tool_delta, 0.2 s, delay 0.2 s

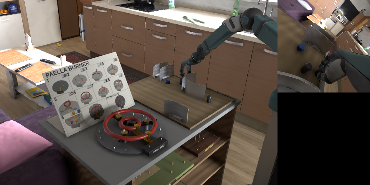R 299 709 1581, 0 100 0, -52 0 85, 14, tips 15 33 124, 24 61 126, 7 63 125. Base. Camera 751, 0 46 89, 100 -1 0

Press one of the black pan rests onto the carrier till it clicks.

R504499424500500499486t502514495i498491497m499494497
